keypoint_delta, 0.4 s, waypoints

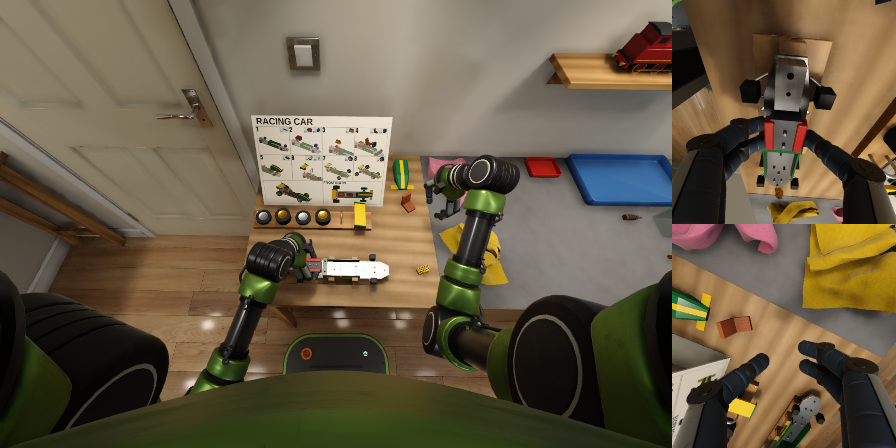R 290 677 416, 0 100 0, 50 0 -87, 31, tips 0 -25 145, 12 24 147, -12 24 147. L -69 764 267, 32 95 -2, 2 1 100, 37, tips 0 28 145, 12 -26 146, -12 -26 147. Base. Head 0 62. Camera 1628, 0 88 47, 100 0 0

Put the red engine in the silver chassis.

R500500500t500500500i500500500m500500500 L501503500498501484498501512t500486496i500511497m500513497 B500500500
